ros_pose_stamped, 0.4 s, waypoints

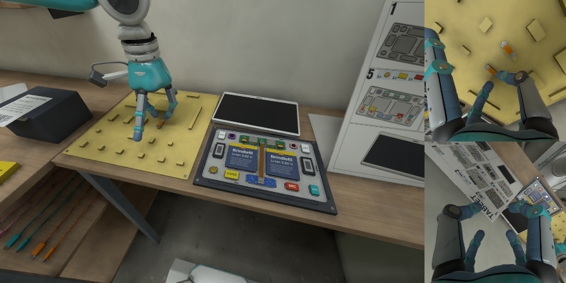R 442 -182 382, 10 -26 -96, 1 97 -26, 60, tips 0 -37 123, 36 0 123, 0 36 123, -36 0 123. L 436 211 30, 0 0 -100, 0 100 0, 13, tips 0 13 123, 95 0 110, 0 -13 123, -91 0 113. Base. Head 13 46. Camera 156 18 259, 68 16 -72, 22 -97 0
right_pose: {position: {x: 0.4415, y: -0.1816, z: 0.3817}, orientation: {x: 0.000, y: 0.990, z: -0.129, w: 0.052}}
right_gripper: {position: 0.0599}
right_thumb: {thumb_x: 0.0000, thumb_y: -0.0368, thumb_z: 0.1230}
right_index: {index_x: 0.0364, index_y: 0.0000, index_z: 0.1227}
right_middle: {middle_x: 0.0000, middle_y: 0.0364, middle_z: 0.1227}
right_ring: {ring_x: -0.0364, ring_y: 0.0000, ring_z: 0.1227}
left_pose: {position: {x: 0.4356, y: 0.2108, z: 0.0304}, orientation: {x: 0.001, y: 1.000, z: 0.000, w: 0.002}}
left_gripper: {position: 0.0130}
left_thumb: {thumb_x: 0.0000, thumb_y: 0.0132, thumb_z: 0.1235}
left_index: {index_x: 0.0949, index_y: 0.0000, index_z: 0.1098}
left_middle: {middle_x: 0.0000, middle_y: -0.0132, middle_z: 0.1230}
left_ring: {ring_x: -0.0914, ring_y: 0.0000, ring_z: 0.1127}
base: {forward: 0.0000, left: 0.0000, turn_left: 0.000}
head: {pan: 0.227, tilt: 0.797}

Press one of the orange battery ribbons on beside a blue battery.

right_gripper: {position: 0.0597}
right_thumb: {thumb_x: 0.0000, thumb_y: -0.0364, thumb_z: 0.1226}
right_index: {index_x: 0.0368, index_y: 0.0000, index_z: 0.1228}
right_middle: {middle_x: 0.0000, middle_y: 0.0368, middle_z: 0.1228}
right_ring: {ring_x: -0.0368, ring_y: 0.0000, ring_z: 0.1228}
left_pose: {position: {x: 0.4359, y: 0.2113, z: 0.0244}, orientation: {x: 0.005, y: 1.000, z: 0.000, w: 0.003}}
left_gripper: {position: 0.0124}
left_thumb: {thumb_x: 0.0000, thumb_y: 0.0132, thumb_z: 0.1231}
left_index: {index_x: 0.0964, index_y: 0.0000, index_z: 0.1083}
left_middle: {middle_x: 0.0000, middle_y: -0.0132, middle_z: 0.1229}
left_ring: {ring_x: -0.0958, ring_y: 0.0000, ring_z: 0.1084}
head: {pan: 0.224, tilt: 0.795}
